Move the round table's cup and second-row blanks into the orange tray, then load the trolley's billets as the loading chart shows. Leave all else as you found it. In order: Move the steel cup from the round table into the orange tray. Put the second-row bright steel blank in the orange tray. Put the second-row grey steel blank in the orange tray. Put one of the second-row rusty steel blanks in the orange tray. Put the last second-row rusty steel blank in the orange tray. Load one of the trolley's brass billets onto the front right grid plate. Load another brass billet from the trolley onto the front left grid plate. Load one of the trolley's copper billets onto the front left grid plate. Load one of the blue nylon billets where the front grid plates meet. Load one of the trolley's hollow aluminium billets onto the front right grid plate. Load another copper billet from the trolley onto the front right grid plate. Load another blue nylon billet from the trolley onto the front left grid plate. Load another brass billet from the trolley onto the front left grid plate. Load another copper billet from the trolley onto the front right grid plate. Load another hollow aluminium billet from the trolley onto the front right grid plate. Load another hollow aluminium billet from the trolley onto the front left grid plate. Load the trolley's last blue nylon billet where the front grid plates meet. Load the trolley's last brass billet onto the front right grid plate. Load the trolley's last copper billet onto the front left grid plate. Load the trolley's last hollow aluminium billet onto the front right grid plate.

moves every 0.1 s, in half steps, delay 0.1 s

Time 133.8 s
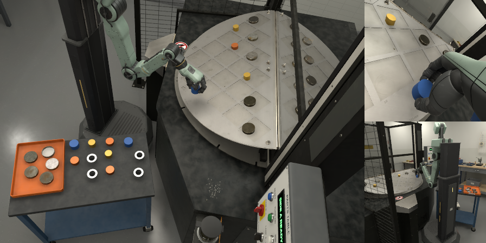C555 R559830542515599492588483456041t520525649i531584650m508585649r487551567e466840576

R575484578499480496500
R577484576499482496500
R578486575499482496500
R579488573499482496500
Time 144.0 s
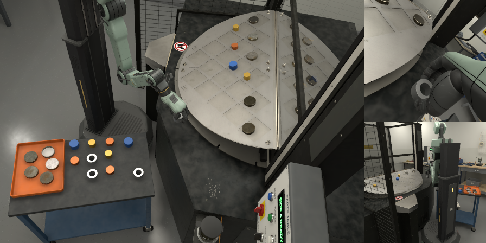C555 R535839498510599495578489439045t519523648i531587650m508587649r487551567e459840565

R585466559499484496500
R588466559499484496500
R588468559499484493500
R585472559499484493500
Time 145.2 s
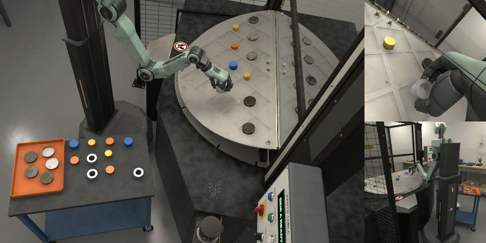C555 R594823539522597494593477472045t519523648i531587650m508587649r487551567e491829568

R574520542499488496500
R556548524499492496500
R531554509
R511546500
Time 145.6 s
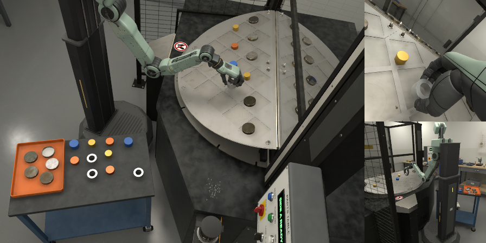C555 R609829547524597495595475480045t519523648i531587650m508587649r487551567e495827570

R497534497
R492522500
R489510500
R487504501
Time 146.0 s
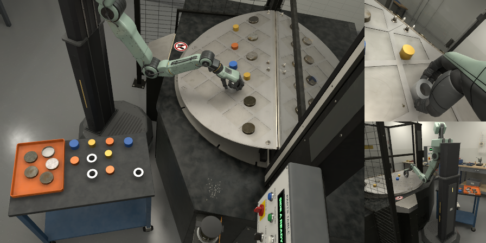C555 R609836547525597495595474480045t519523648i531587650m508587649r487551567e491829571

R490504501
hold
R493504501501500501500
Rt503536490i498479495
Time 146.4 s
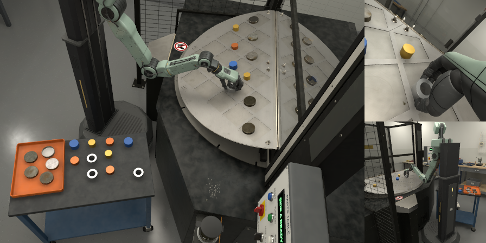C555 R608836547526596495594473480045t520524648i531588650m508588650r487551567e490830571

Rt502527493i498484496m500485495
R496502501t501509499i499494499m500494499
R499502501t500499500i499500500m500499500
Rm499500500
R499502501t500499500i500501500m500500499
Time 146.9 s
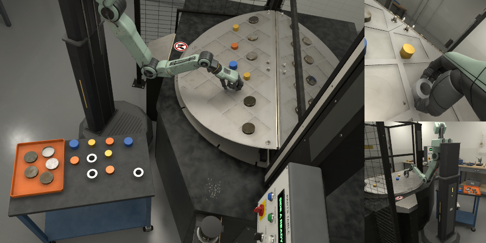C555 R608836547526596495594474479048t519523648i531590650m508590650r487551567e491830571

Rm500500499
R499498501t500497500i500502500m501502500
R493480501t500494500i500506500m500506500r500499504
R484456501t500491500i500510499m500510500r500497507
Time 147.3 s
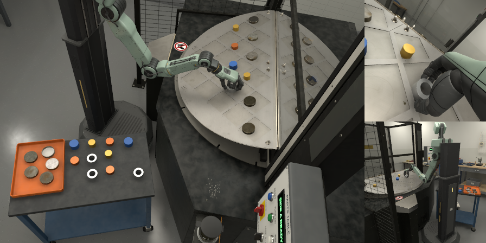C555 R607834547525597495594474480054t519520648i531593650m508593650r487551568e491829571

R463434494500502500500t500492500m500510499r500498509
R444428482501506501500i500503500m500504500r500499507
R423462461503512503500t500498500m500499500r500500505
R406502441503518506500r500500503
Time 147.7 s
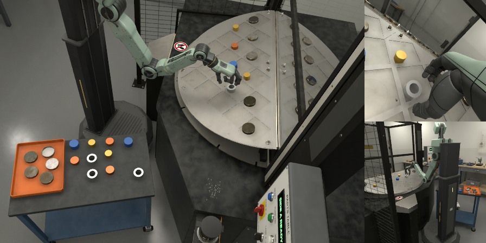C555 R596822543525597495593474475069t519512648i531600650m508601650r487549578e489830569

R399522431503520506500
R398526429503520506500r500500501
R399528431503520506500
R402530431503520506500
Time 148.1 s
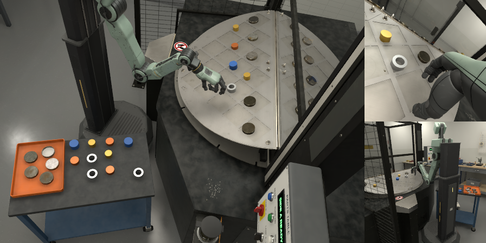C555 R573827528522597494589478460069t519512648i531600650m508600650r487549579e475836568

R402532431504520507500
R399532431504520507500
R399534431503520506500
R402536431501520504500
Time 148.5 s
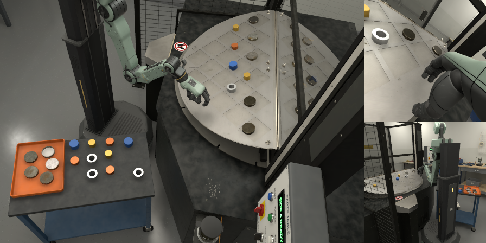C555 R551834513518598494583482447069t519512648i531600650m508600650r487549579e463840568

R403538432503520506500
R401540432503520506500
R401540432503520506500
R403538432503520506500
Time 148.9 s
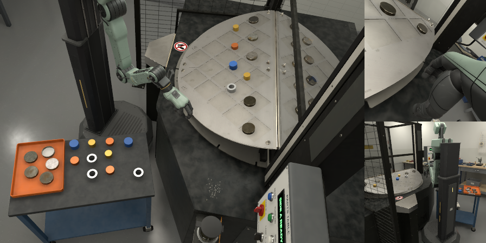C555 R530842498514599494575486435069t519512648i531600650m508600650r487549579e453842571

R403538432503520506500
R402538431503520506500
R401540432501520504500
R401540432500520506500
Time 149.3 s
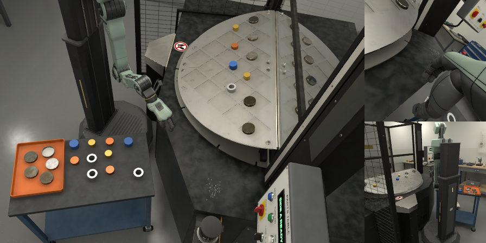C555 R508850483511599495565489424069t519512648i531600650m508600650r487549579e447842572

R402538433501520507500
R403538432503520506500
R402538431503520506500
R401538429503520506500
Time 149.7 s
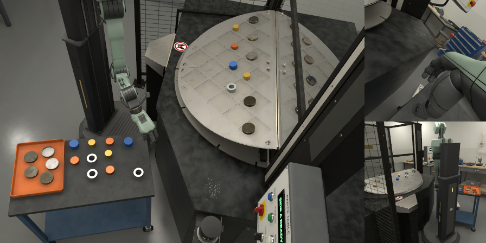C555 R486859469507600496553493416069t519512648i531600650m508600650r487549579e445842569

R399536431503520506500
R401534432500520506500
R402534431500520506500
R402534431503520506500
